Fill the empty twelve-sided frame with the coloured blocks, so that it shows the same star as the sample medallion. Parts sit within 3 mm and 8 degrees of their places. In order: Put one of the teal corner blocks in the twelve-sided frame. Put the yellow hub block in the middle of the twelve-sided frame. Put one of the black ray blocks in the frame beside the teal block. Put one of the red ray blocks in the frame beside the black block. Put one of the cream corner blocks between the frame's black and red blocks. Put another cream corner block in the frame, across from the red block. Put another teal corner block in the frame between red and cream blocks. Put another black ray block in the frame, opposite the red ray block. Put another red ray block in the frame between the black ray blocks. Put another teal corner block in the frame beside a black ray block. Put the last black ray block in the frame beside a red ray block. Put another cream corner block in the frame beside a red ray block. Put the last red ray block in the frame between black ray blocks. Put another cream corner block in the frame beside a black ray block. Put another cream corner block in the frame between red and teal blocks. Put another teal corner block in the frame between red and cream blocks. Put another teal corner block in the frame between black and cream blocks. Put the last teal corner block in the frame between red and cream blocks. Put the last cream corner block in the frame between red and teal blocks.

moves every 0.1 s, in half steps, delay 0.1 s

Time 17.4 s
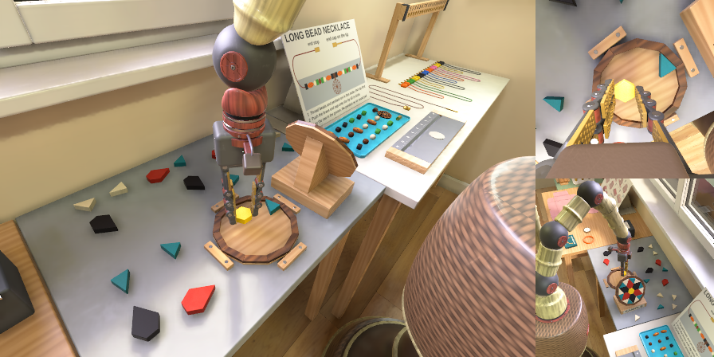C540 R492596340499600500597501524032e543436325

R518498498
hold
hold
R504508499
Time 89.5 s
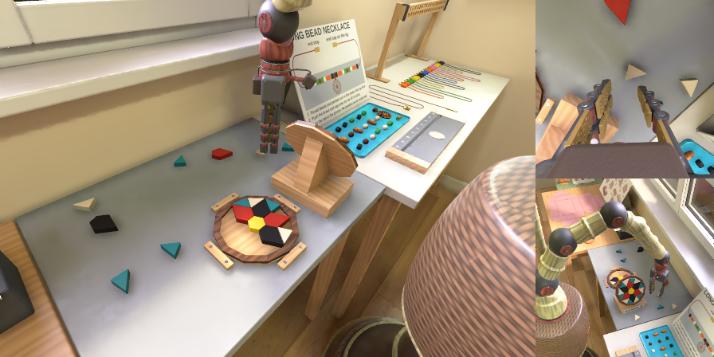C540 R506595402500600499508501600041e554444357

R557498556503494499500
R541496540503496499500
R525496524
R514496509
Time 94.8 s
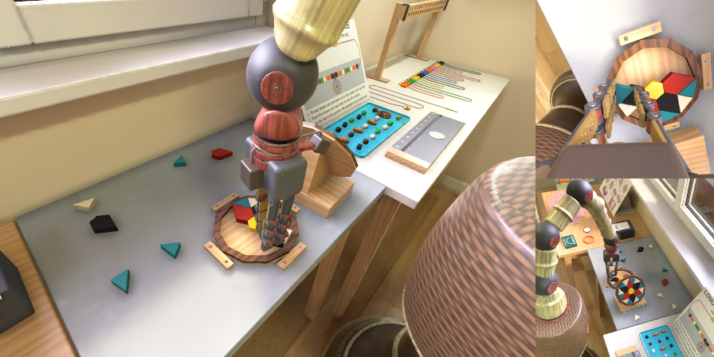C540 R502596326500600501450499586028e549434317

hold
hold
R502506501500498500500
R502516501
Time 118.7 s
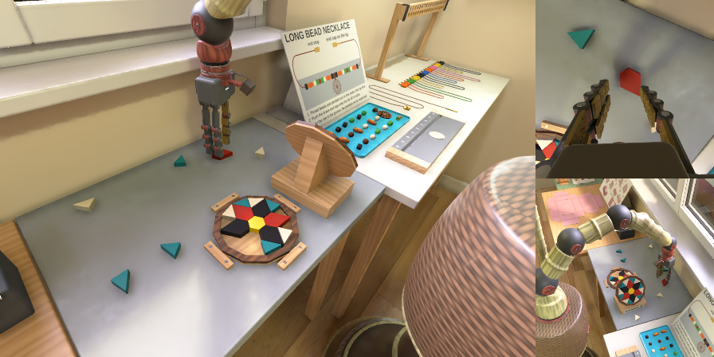C540 R471598400500600500538500592049e538459355

R498512512
R501518503502500501500
R503518499
R503512499
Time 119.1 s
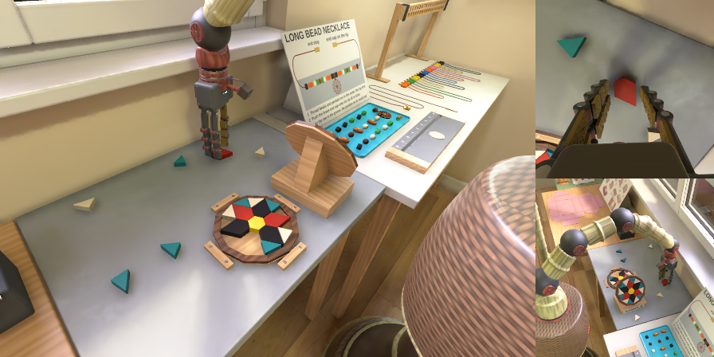C540 R470602402500600500538500593049e536463358

hold
hold
R503496499
hold
R503496499500500500485
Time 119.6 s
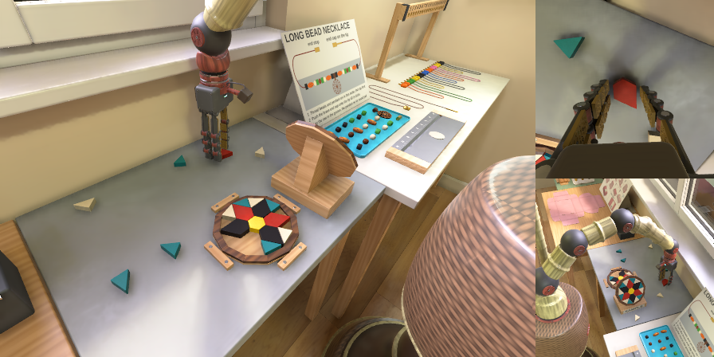C540 R470604402500600500538500592049e536464358

hold
hold
hold
hold
hold
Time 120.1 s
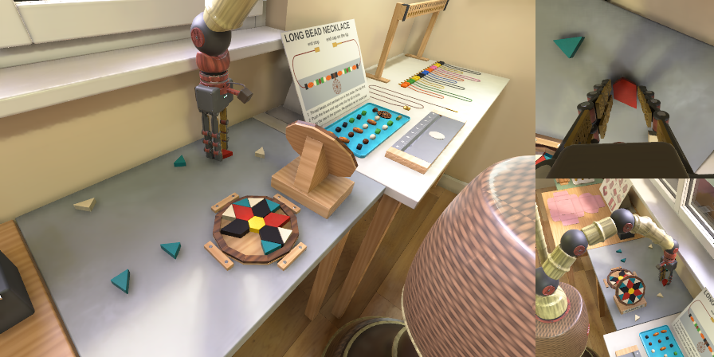C540 R470604402500600500538500593038e536464358

hold
hold
R503482499
R503470497
R506468489500508500500
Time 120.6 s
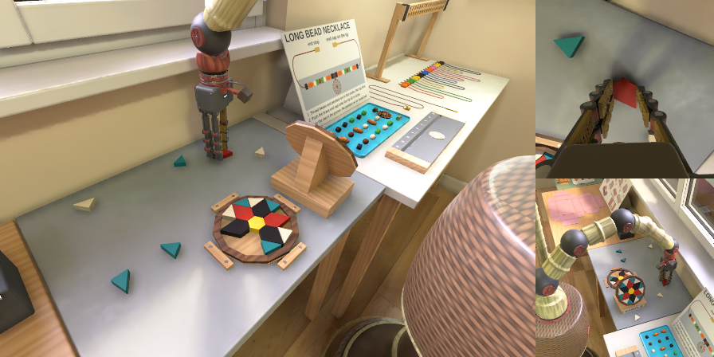C540 R470603402500600500538500593036e536463358

R512478477500516500500
R513484469500524500500
R515486463500530500500
R517490459500532500500
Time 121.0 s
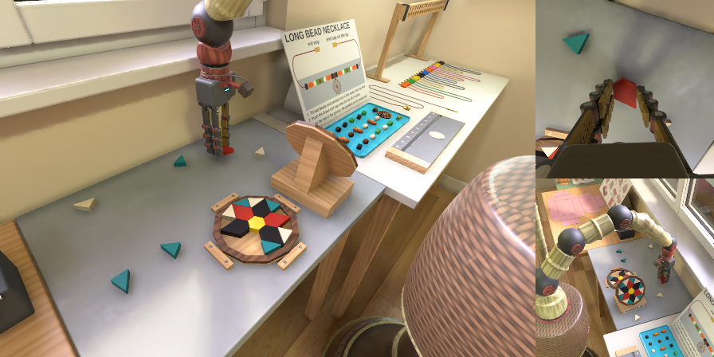C540 R472598398500600500548500588036e538458355

R518494455498532499500
R518496455498534499500
R516498455500536500500
R517496453500536500500
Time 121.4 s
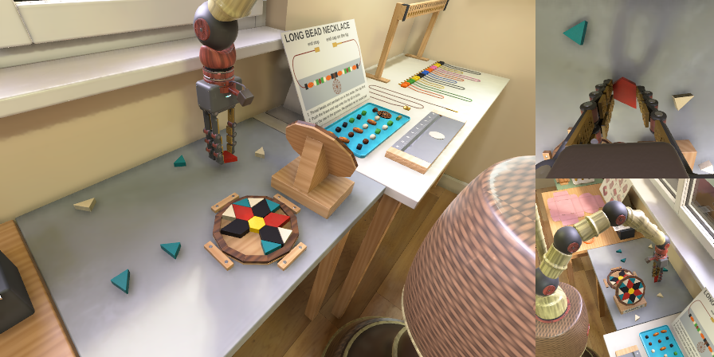C540 R475597389500600500568500574036e539454350

R519496452498536499500
R519494452498536499500
R517494451500536500500
R517496451500536500500
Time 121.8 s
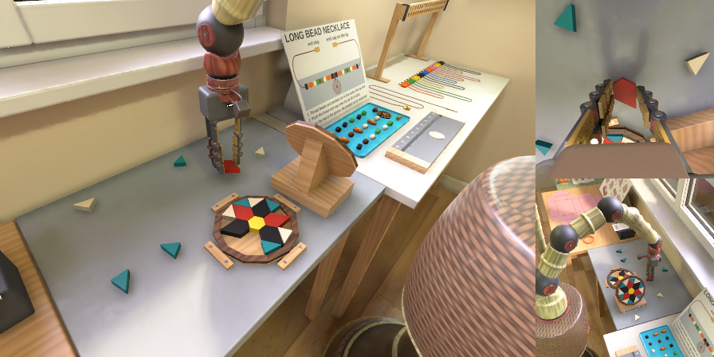C540 R478597379500600500585500553036e541450345

R518496449497536501500
R518496449497538501500
R517494451500538500500
R517496451500538500500
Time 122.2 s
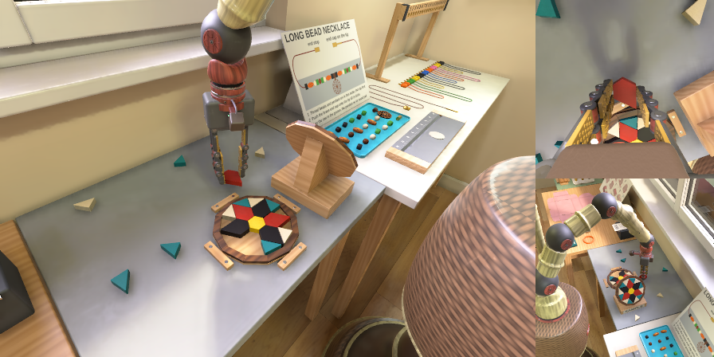C540 R482597369500600500596500527036e542446340

R518496449498538499500
R518496449498536499500
R518496449500536500500
R518496449500536500500
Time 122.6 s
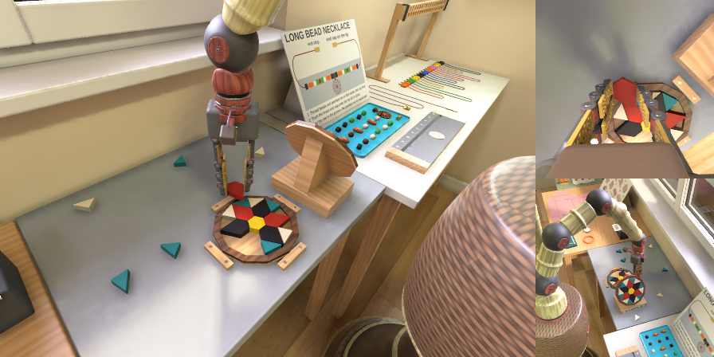C540 R485597358500600500600500499036e543443334

R515494450498538499500
R516496448498538499500
R515496450500536500500
R517496451500534500500
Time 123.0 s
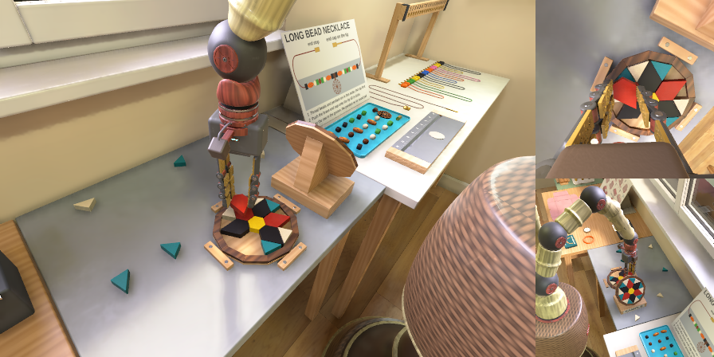C540 R488597347500600500596500471036e544441328

R517496453497534501500
R517496453497534501500
R513496456500534500500
R513496458500530500500
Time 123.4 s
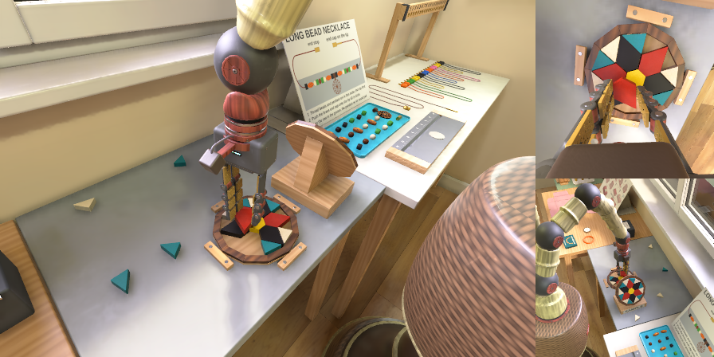C540 R491597337500600500585500448036e546438323

R513496464498526499500
R509496474498518499500
R506496483500512500500
R505496491500506500500
